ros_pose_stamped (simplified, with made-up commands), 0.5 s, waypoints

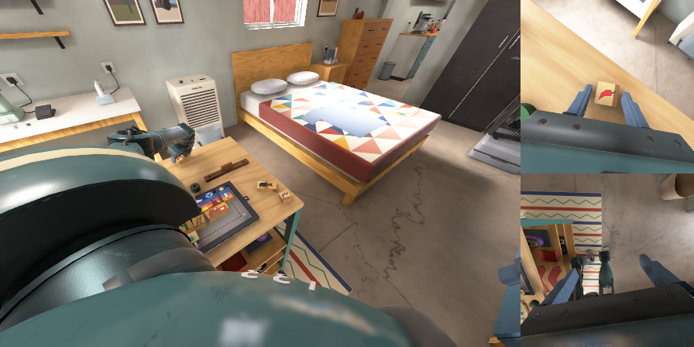R 356 -216 319, 0 0 -100, 0 -100 0, 110. L 357 793 34, -10 55 -83, 98 17 0, 54. Base. Head 39 44. Camera 93 52 571, 56 46 -69, 64 -77 0
right_pose: {position: {x: 0.3561, y: -0.2160, z: 0.3188}, orientation: {x: -1.000, y: 0.000, z: 0.000, w: 0.000}}
right_gripper: {position: 0.1100}
left_pose: {position: {x: 0.3566, y: 0.7925, z: 0.0340}, orientation: {x: -0.614, y: -0.733, z: -0.189, w: 0.224}}
left_gripper: {position: 0.0536}
base: {forward: 0.0000, left: 0.0000, turn_left: 0.000}
head: {pan: 0.689, tilt: 0.766}

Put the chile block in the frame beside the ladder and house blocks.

left_pose: {position: {x: 0.3573, y: 0.7918, z: 0.0280}, orientation: {x: -0.616, y: -0.734, z: -0.185, w: 0.221}}
base: {forward: -0.0003, left: 0.0001, turn_left: 0.000}
head: {pan: 0.679, tilt: 0.766}
